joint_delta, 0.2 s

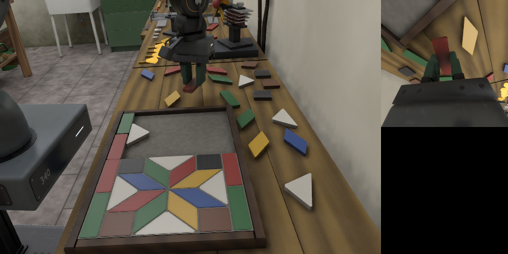R joints -32 28 102 0 49 -41, 452 241 57, 1 0 -100, -96 29 -1, 25. Torso joints 329. Camera 540 -528 365, -12 86 -50, 99 10 -6

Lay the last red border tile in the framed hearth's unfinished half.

R534484524493477436494
